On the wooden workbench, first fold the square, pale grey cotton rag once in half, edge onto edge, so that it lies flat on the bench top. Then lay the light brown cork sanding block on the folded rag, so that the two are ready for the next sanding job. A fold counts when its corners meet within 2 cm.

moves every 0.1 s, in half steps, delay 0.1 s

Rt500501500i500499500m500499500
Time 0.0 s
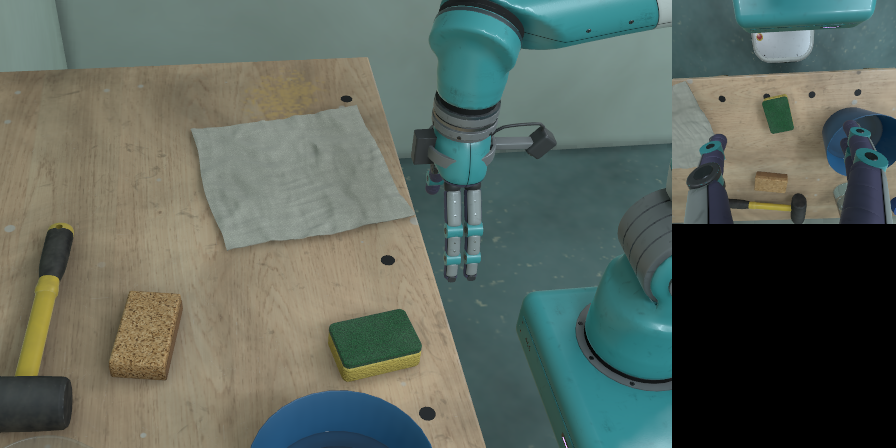C543 R533660419500600500513500401106t500437622i510562623m490562623e598598426

R501504510500508500500t500509500i500491500m500491500
R500508522498520502500t500512500i500488500m500488500
R499514536496534502500t500511500i500489500m500489500
R500518546494544502500t500509499i500490499m500490499
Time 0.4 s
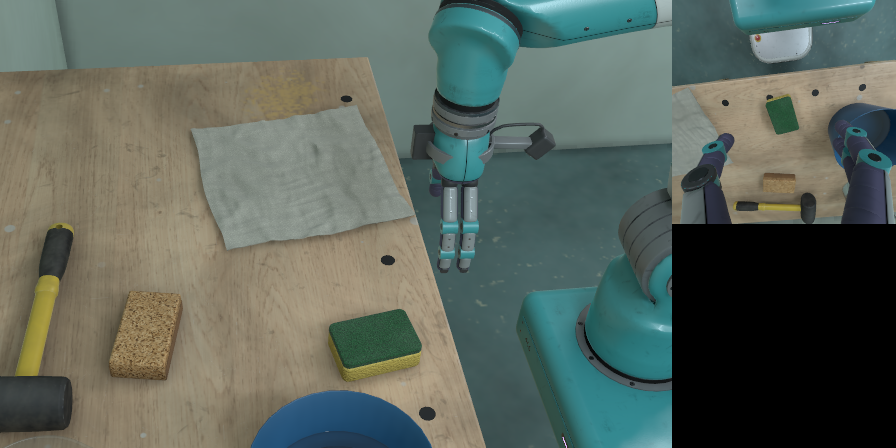C543 R533661423499600498499498400090t500447623i510551624m490551624e599598426

R498522556494552502500t500507499i500490499m500490499
R499524564494558504500t500506500i500489500m500489500
R499528568492562503500t500506500i500488500m500488500
R500530570490566503500t500506500i500488500m500488500
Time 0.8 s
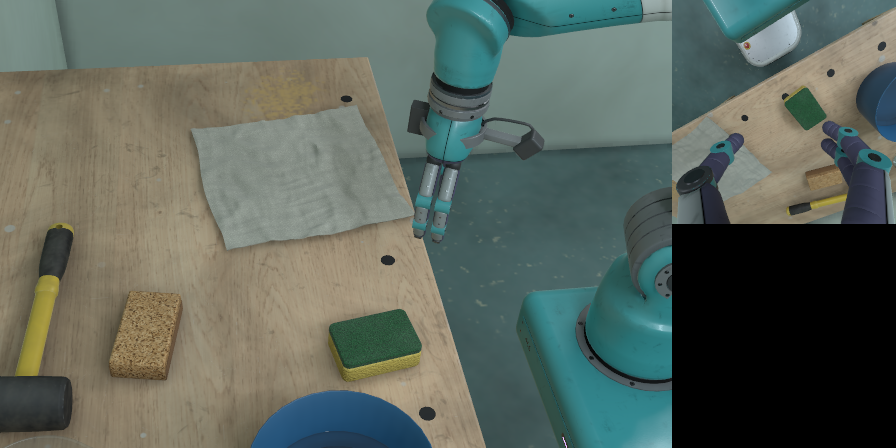C543 R533666436495600494459492409071t500455622i510540623m490540623e599598426

R500530572490566501500t500507500i500488500m500488500
R500532574490566501500t500508500i500488500m500488500
R500534572490566499500t500509500i500495500m500495500
R500534572490566499500t500509500i500495500m500495500
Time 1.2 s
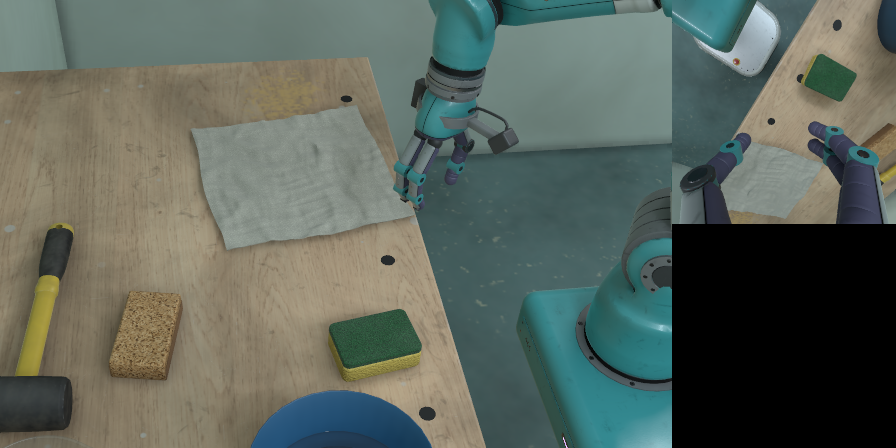C543 R532672449491599489425486435052t500462622i510528623m490528623e595598427

R498536572488566497500t500509500i500497500m500497500
R498538572488566497500t500502500
R498540572488566497500t500510498i500490498m500490498
R500542570486566495500t500505500i500499500m500499500
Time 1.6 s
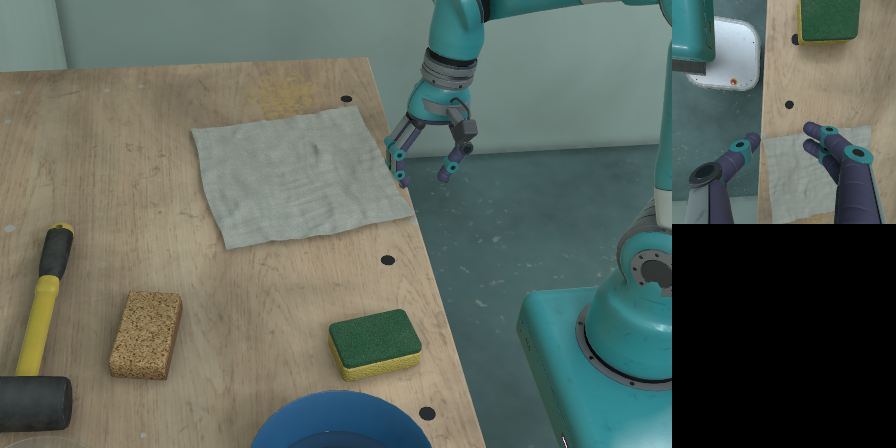C543 R532681466486598484402484486039t500470622i510524623m490524623e586599436

R500546570486564495500t500509499i500494499m500494499
R499548568486560495500t500501501i500503501m500503501
R501548562486554495500
R500548554488548495500
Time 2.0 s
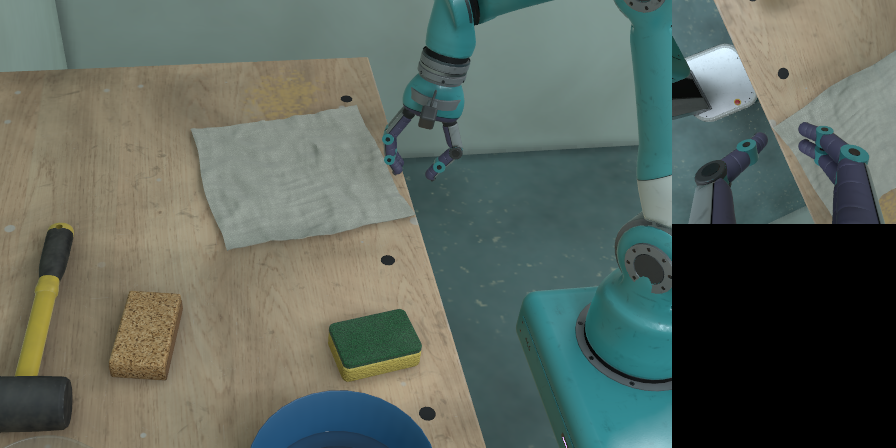C543 R532691481482596479406489531031t500476622i510522623m490522623e579604449

R499546544490540495500t500499500
R499540532494530496500
R500528520496518498500
hold
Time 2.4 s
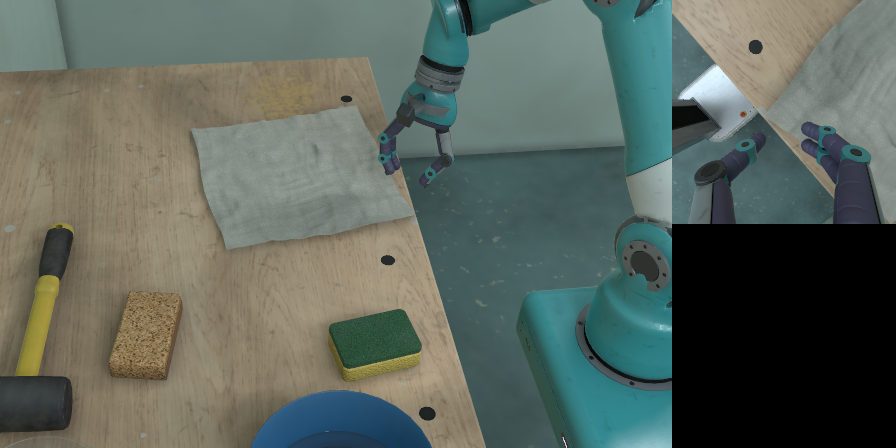C543 R532700488480595478415495552033t500475622i510523623m490523623e575608457

R500502502500502500500
hold
hold
R498504496
R493512492
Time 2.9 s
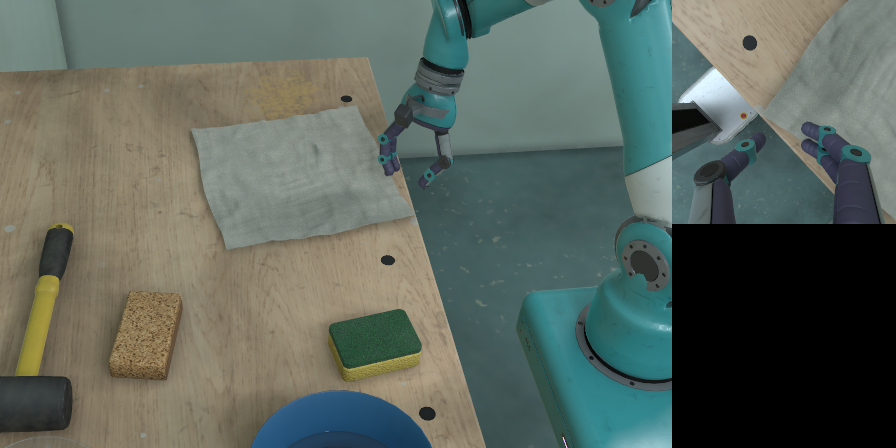C543 R532700488480595478415495553033t500475622i510523623m490523623e575608457

R491520489
R491526489
R491526489
R491526491
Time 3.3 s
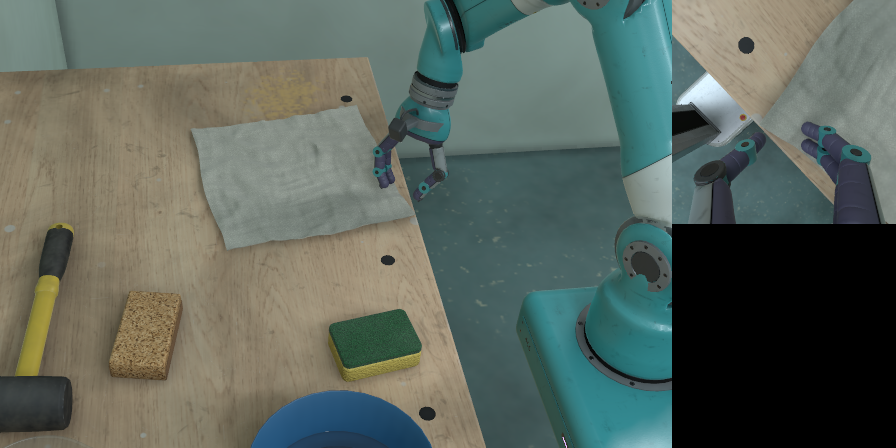C543 R530705486480595478415495553033t500475622i510523623m490523623e573610458

R493524492
R496520494
R496514496
R498512498
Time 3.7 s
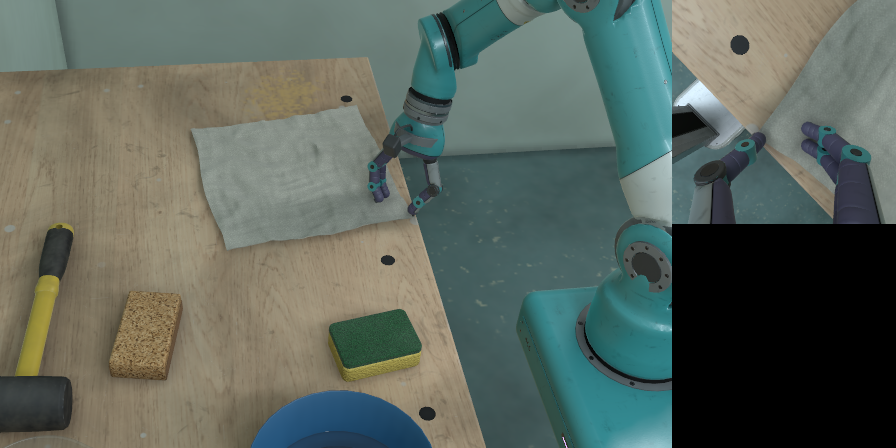C543 R529709485480595478415495553033t500475622i510523623m490523623e571611459

R498508498
Rm500501500
R498508498
hold
Ri500499500m500501501
R496508500500498500500t500504501i500495500m500496501
R494508502502494502500
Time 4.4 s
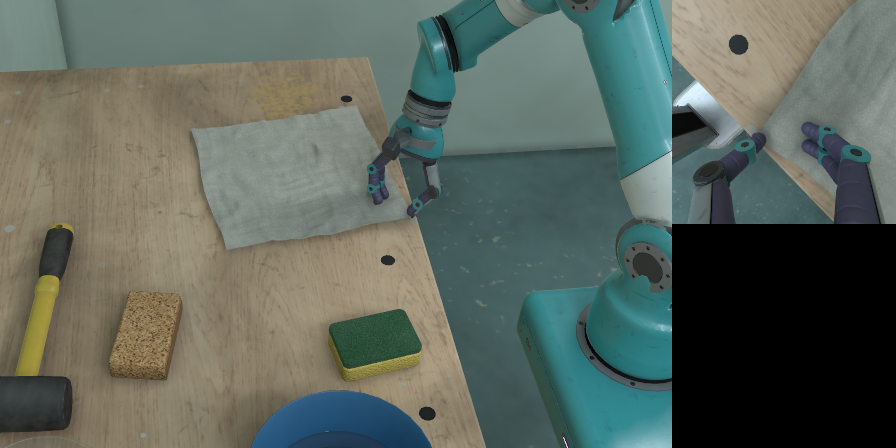C543 R529710484480596478415495553033t500476622i510523623m490523623e571611459

R492508505502490502500i500495500
R492508507502490502500t500505500i500495500m500495500
R492510507502490504500t500506500i500495500m500495500
R492510507502488504500i500495500m500495500
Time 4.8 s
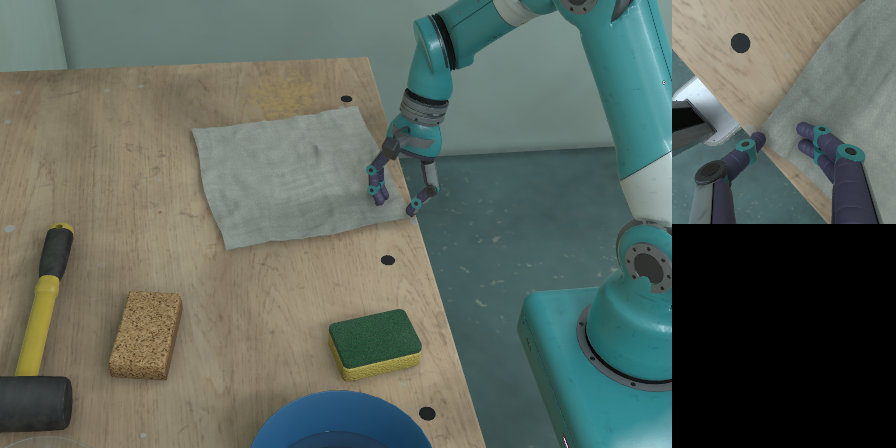C543 R528709485481596478412494548028t500475623i510517623m490519623e570612460

R491510509502484506500i500494500m500495500
R491510509504482506500t500506500i500494500m500495500
R492510507504480506500i500494500m500495500
R492510507507476508500t500506500i500494500m500495500
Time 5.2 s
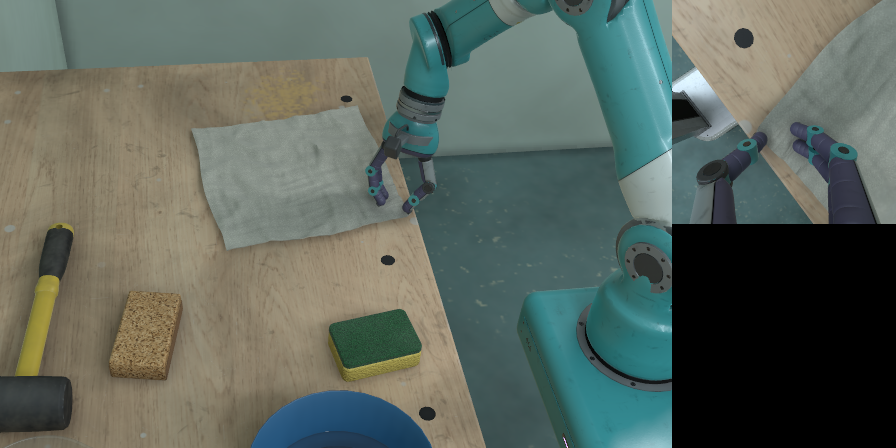C543 R527709486482596477408492538020t500477623i510511623m490513623e569613461

R493510509509470511500t500506500i500494500m500495500
R492512507511462513500t500506500i500494500m500495500
R492512507509468511500t500505500i500494500m500494500
R492512505507482508500t500505500i500494499m500494499
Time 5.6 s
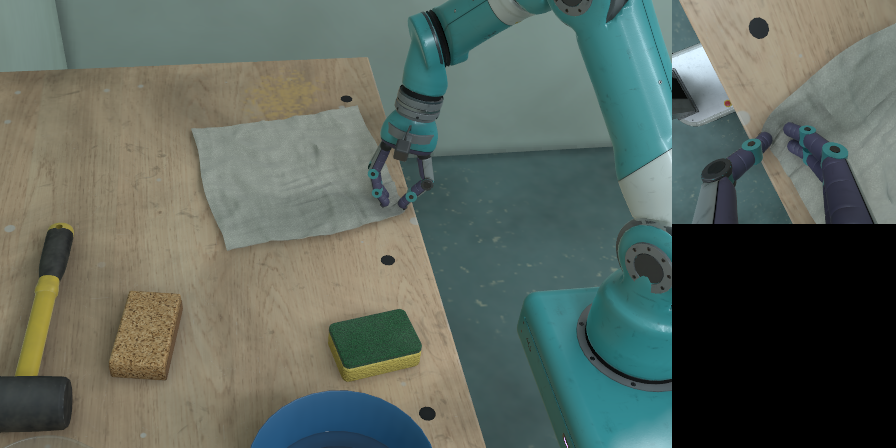C543 R527709486481596478403485516008t500483622i510505624m490508623e569613461

Ri500495500m500494500
R494510502t500503501m500494500
Rt500503501i500498500
Rt500503501m500496500
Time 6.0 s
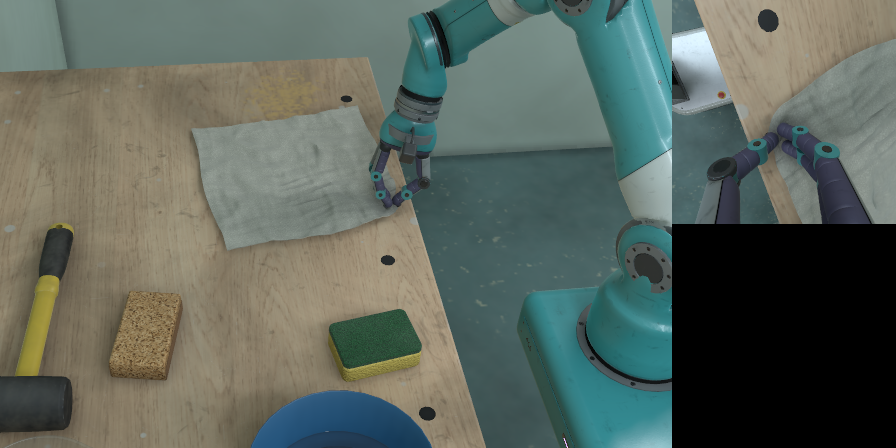C543 R526709487480596479402482512000t500488622i510500624m490502623e569613460

Rt500504500m500501500
Rt500504500
R498506502t500505500
R494500502
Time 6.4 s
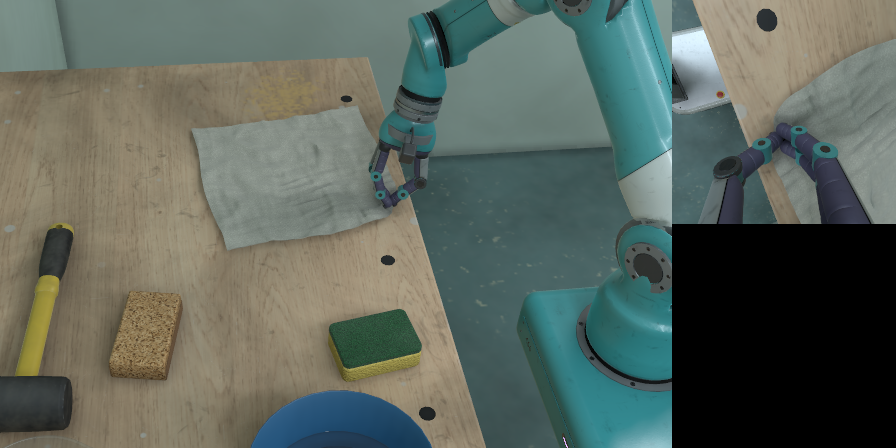C543 R526709487480596479402482511000t500492622i510500624m490503623e569613460

R490492505t500504500
R490484505t500505500
R490478505t500506499
R490478505t500506499
